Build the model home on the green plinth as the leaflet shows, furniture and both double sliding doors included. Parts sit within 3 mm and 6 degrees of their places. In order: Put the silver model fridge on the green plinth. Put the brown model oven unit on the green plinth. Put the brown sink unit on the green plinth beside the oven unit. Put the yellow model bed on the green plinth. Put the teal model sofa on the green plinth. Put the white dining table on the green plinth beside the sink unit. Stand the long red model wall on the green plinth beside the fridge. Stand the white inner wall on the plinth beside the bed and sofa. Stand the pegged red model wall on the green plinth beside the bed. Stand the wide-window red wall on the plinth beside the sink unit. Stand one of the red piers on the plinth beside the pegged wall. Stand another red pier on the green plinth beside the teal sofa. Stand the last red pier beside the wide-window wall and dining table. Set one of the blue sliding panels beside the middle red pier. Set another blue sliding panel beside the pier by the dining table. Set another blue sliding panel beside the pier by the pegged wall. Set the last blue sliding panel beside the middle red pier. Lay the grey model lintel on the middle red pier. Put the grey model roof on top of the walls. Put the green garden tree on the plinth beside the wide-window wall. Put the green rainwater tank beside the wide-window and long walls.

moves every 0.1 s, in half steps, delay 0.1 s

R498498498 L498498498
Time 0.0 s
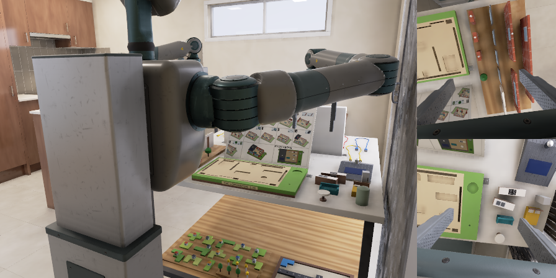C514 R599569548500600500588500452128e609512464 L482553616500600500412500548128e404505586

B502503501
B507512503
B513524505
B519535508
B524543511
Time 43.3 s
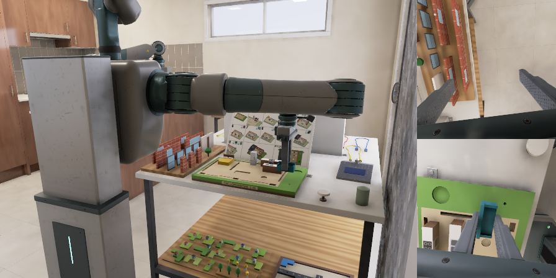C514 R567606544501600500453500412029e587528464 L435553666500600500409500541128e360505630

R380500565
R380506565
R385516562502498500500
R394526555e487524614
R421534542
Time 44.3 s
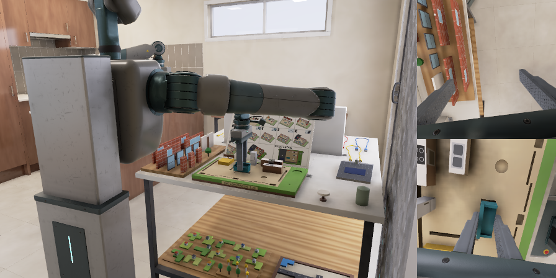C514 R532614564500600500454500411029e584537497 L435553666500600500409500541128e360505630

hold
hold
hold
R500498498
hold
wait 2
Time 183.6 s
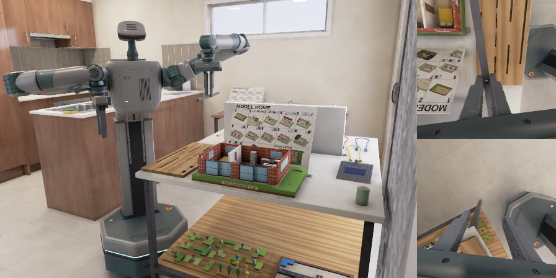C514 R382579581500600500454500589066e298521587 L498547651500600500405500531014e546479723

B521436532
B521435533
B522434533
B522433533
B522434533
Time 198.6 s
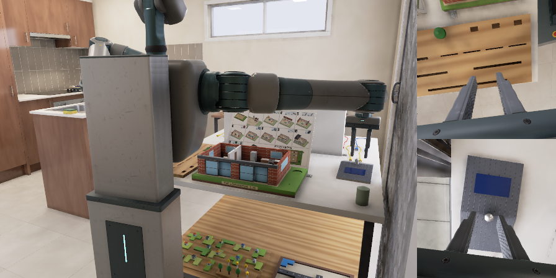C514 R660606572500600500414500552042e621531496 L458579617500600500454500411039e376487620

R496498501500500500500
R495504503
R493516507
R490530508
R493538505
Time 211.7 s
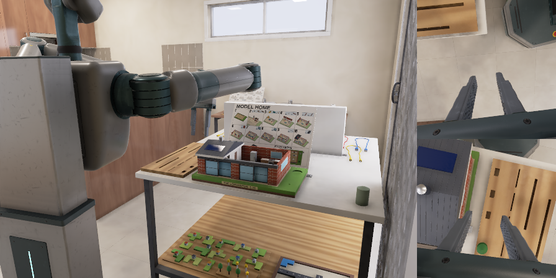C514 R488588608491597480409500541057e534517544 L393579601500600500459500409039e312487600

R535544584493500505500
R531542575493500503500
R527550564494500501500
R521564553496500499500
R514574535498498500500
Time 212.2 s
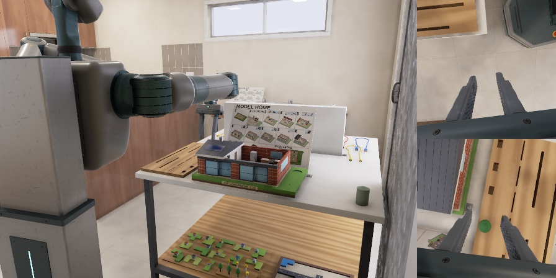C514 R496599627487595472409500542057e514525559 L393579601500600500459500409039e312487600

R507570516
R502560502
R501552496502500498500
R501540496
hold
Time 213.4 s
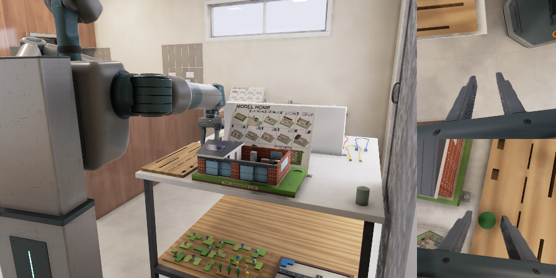C514 R497616631487595472409500541057e502537565 L393579601500600500459500409039e312487600

R498496491
hold
hold
hold
R501498496500500500469
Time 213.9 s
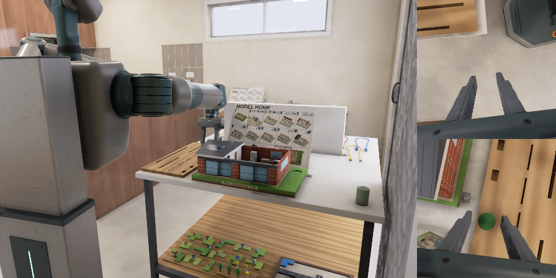C514 R497616630487595472409500541057e503536565 L393579601500600500459500409039e312487600

hold
hold
hold
R499496494
R499486494
R499472496500500500490
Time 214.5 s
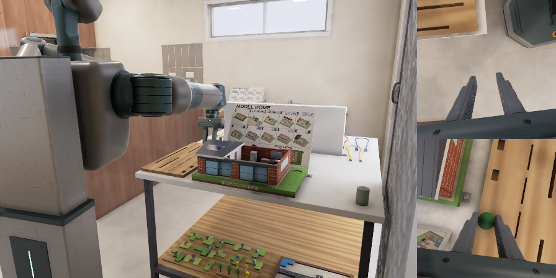C514 R497616630487595472409500541032e502536565 L393579601500600500459500409039e312487600

R499450496
R499432496
R499418494
R499410494
R499408494
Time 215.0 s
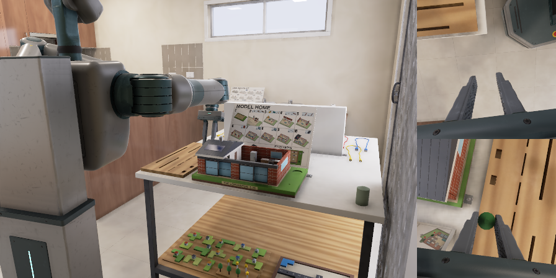C514 R497604630487595472409500541032e506530564 L393579601500600500459500409039e312487600

R503408493
R518410471500504500500
R537416444500508500500
R561434414500514500500
R575452394500518502500
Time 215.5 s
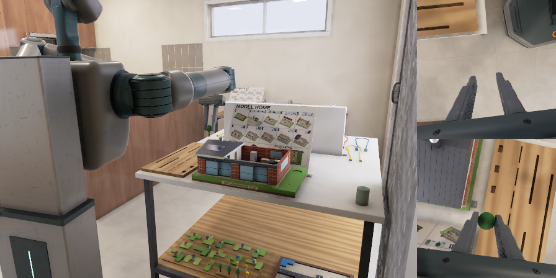C514 R500584626488595473410501543032e514518559 L393579602500600500459500409039e312487600

R583470383500520502500
R585478382500518502500
R586488380500518500500e597490386
R586492380500520500500e587494384
R584496377498520500500
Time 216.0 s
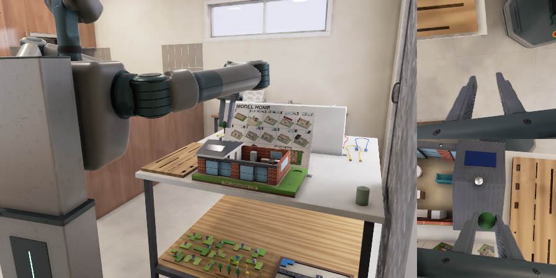C514 R518577602484596476416500555032e542514534 L393579601500600500459500409039e312487600

R586498380498520502500
R586502380498518502500
R585502382500518502500
R583506381500518500500
R583508381498520500500
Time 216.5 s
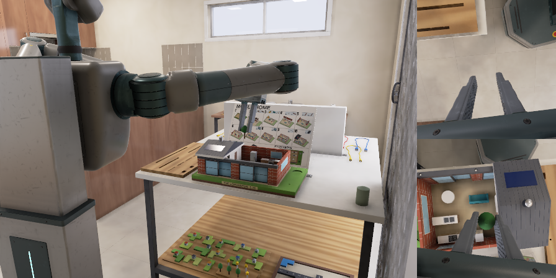C514 R538577575480595478426499567032e558515504 L393579601500600500459500409039e312487600

R583510381498520500500
R583514383498518500500
R583518383498518500500
R581524385498518500500
R578532387498518500500
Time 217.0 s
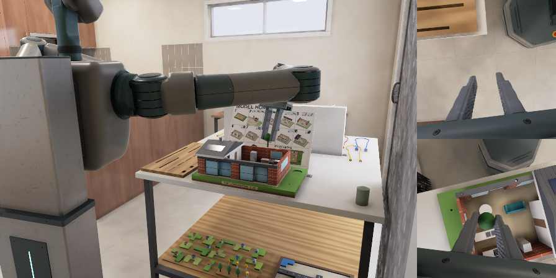C514 R558580549476595481437500578032e565519476 L393579601500600500459500409039e312487600

R573542396498516500500
R553560424500512500500
R529576457
R509584483e502512498
R501582496e502510511
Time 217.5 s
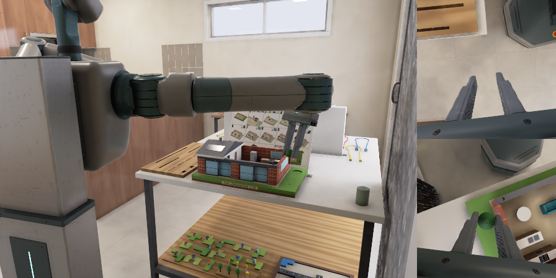C514 R573592529473595484446499584032e565524459 L393579601500600500459500409039e312487600

R498568500e502508513
R498550498
R498528498
hold
hold
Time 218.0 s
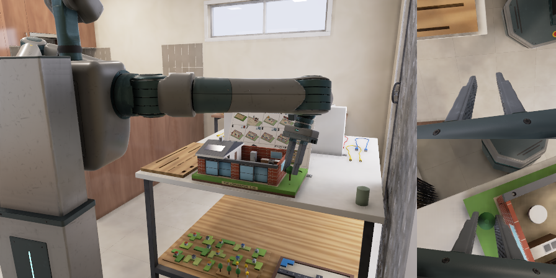C514 R573607528474595483446500584032e565525460 L393579601500600500459500409039e312487600

hold
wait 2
R496496501
R495496503
hold
hold
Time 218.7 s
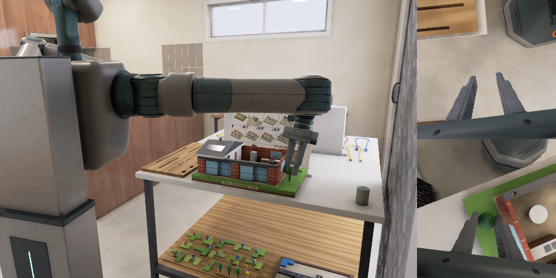C514 R573607529474595484446500584032e565525460 L393579601500600500459500409039e312487600

R498496500500502500500
hold
hold
R498508498498500498500
R498518498497500495500
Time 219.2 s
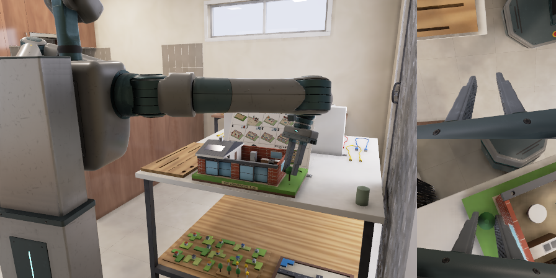C514 R573607529474595484447500585032e565526460 L393579601500600500459500409039e312487600

R498518498497500495500
R498512500
R498508500
R496506497
hold
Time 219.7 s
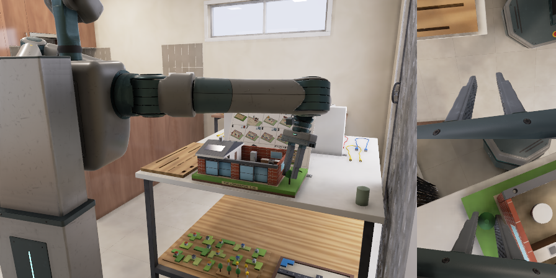C514 R573611529476595482447502585032e565526462 L393579601500600500459500409039e312487600

hold
R498498500
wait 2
R498500500
R498504500
R498508498
R498508498
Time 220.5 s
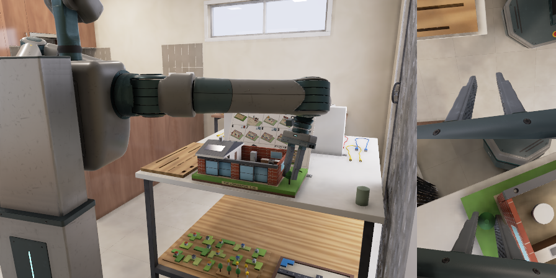C514 R573612529476595482447502585032e565526462 L393579601500600500459500409039e312487600

hold
hold
R498500500500500500513
hold
hold
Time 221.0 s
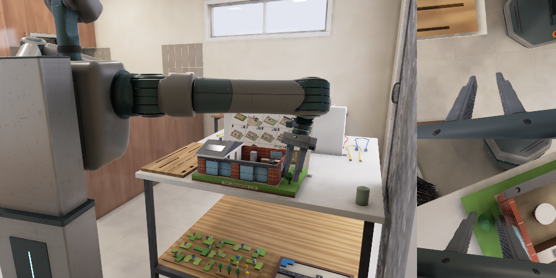C514 R573613529476595482447502584045e565527462 L393579601500600500459500409039e312487600

hold
R496492497
R496470497
R498446500
R498422500
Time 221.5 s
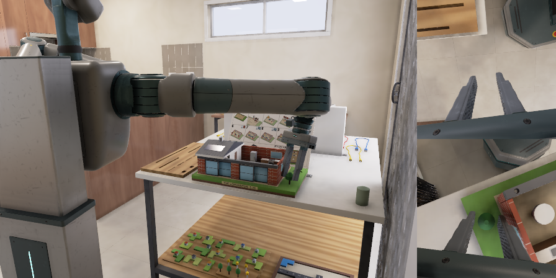C514 R573611529476595482447502585045e565527462 L393579601500600500459500409039e312487600

R501412496500498500500
R512410488504484501500
R530416479510464502500
R553438465518440503500
R574460455524422502500
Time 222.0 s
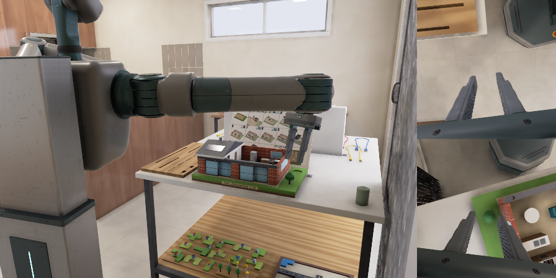C514 R577592527478596483435498576045e565523458 L393579601500600500459500409039e312487600

R583482446526410503500
R588494445526404501500
R588502445524402501500
R587506447523402498500
R587512447521402496500
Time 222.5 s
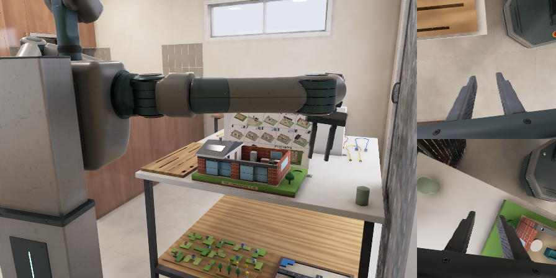C514 R597590515485598490402487514045e563523449 L393579601500600500459500409039e312487600

R588516445519402495500
R588522445518402493500
R587526447516402493500
R585536447512402490500
R581544450510408490500
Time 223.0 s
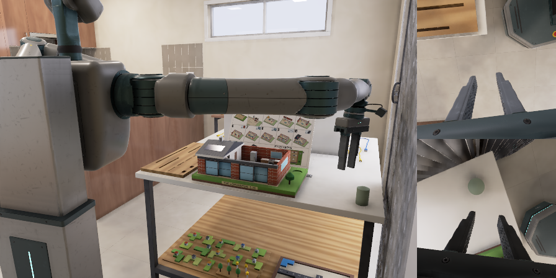C514 R617595504494600496420493440045e562524444 L393579601500600500459500409039e312487600

R562550461508428491500
R542546473505452493500
R519530485503474494500
R505514493
hold
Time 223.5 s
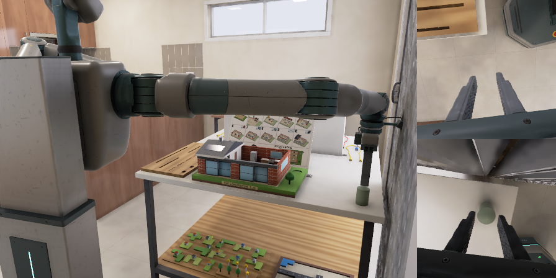C514 R629605497500600500453500412045e562525444 L393579601500600500459500409039e312487600

hold
R498496500
R498496500500500500519
hold
hold
hold
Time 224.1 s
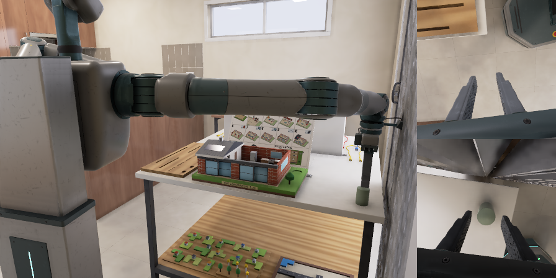C514 R629605497500600500454500411064e562525444 L393579601500600500459500409039e312487600

R496498499
R494510501
R494524501
R494534501
R496536499
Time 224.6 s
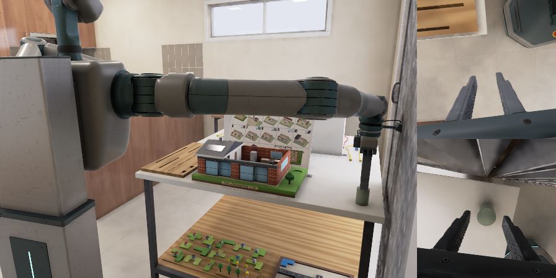C514 R628608497500600500454500411064e562525444 L393579601500600500459500409039e312487600

R496536497
R498532498
R496520499500500500500
hold
hold
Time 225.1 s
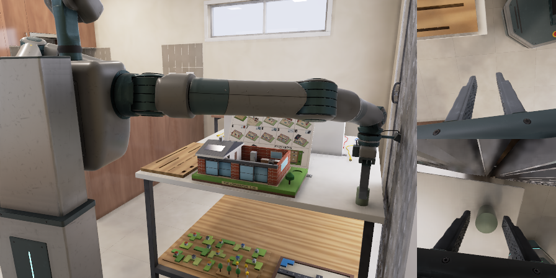C514 R628616497500600500454500411064e563527446 L393579601500600500459500409039e312487600

hold
R498496498500500500469
hold
R498496500
hold
R498492502
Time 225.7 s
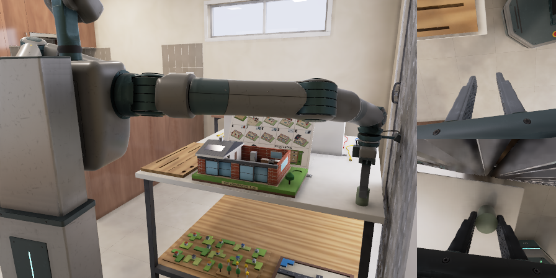C514 R628616497500600500454500411039e563527446 L393579601500600500459500409039e312487600

R495474503
R489452514500500500490
R471438543
R453436575
R440444601
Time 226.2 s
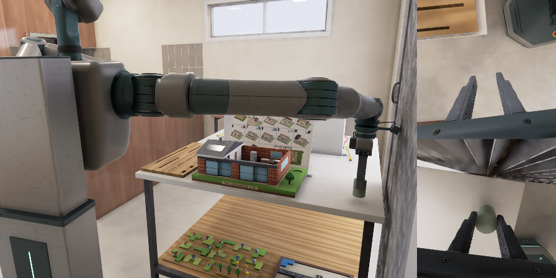C514 R625608502500600500454500411039e563526445 L393579601499600500459500409039e312487600

R436458612
R433468616
R432476615
R432482615
R431488617e508500579
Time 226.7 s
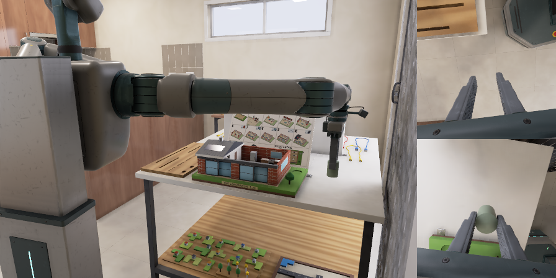C514 R611600528500600499454499411039e564526455 L393579601499600500459500409039e312487600

R431496619e506498589
R431502619
R434514614
R440524603
R455534575
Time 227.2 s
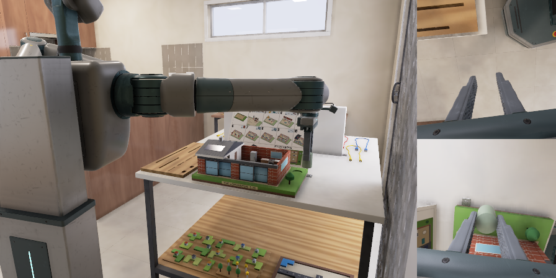C514 R596601554500600499454499411039e565526473 L393579601499600500459500409039e312487600

R471538545
R486526518
hold
R496500499
hold
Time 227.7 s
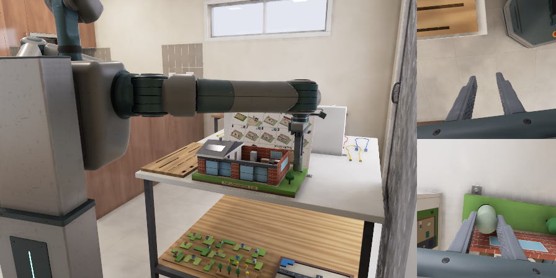C514 R591607562500600500454500411039e564529482 L393579601500600500459500409039e312487600

hold
R498502500
R498506500
R498510500
R498510500
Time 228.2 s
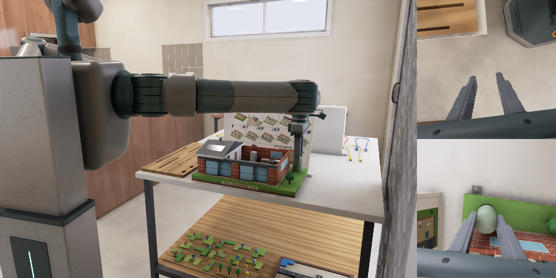C514 R591609563500600500454500411039e564529482 L393579601500600500459500409039e312487600

R498510498
R496508497
R496506497
hold
hold
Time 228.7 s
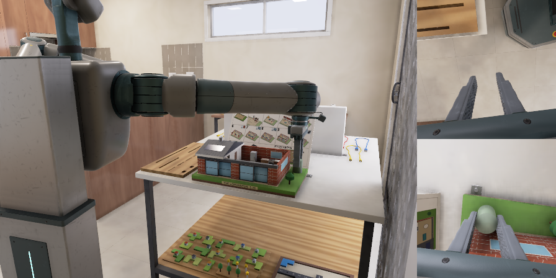C514 R591611563500600500454500411039e564530483 L393579601500600500459500409039e312487600

hold
R498500500500500500526
hold
hold
hold
R496482497
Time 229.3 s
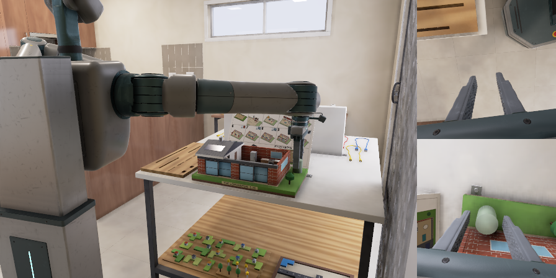C514 R591611563500600500454500411065e564530483 L393579601499600500459500409039e312487600

R498460498
R499436496
R502420490
R513412472
R531410445
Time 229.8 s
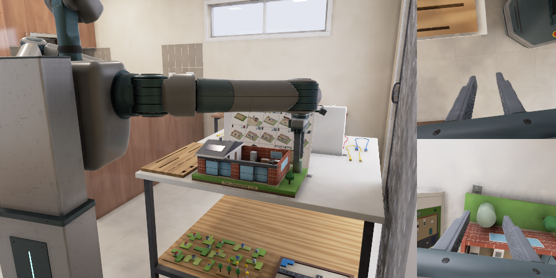C514 R591602562500600500454500411065e564527481 L393579601500600500459500409039e312487600

R546414419
R555420402
R558432395
R558444395
R552466408
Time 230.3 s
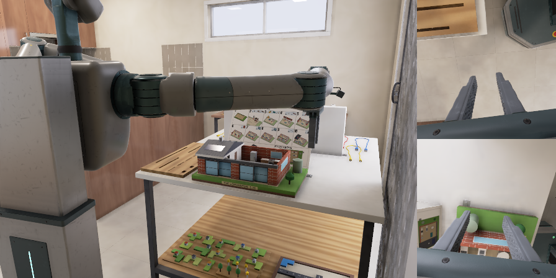C514 R602584545500600500454500411065e565522468 L393579601500600500459500409039e312487600

R538490430
R523504455
hold
hold
hold
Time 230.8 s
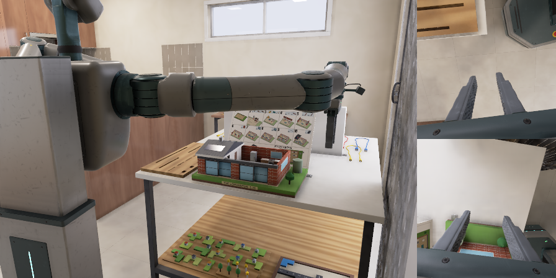C514 R610581531499600500454500411065e565522459 L393579601500600500459500409039e312487600

hold
R498498498
hold
hold
hold
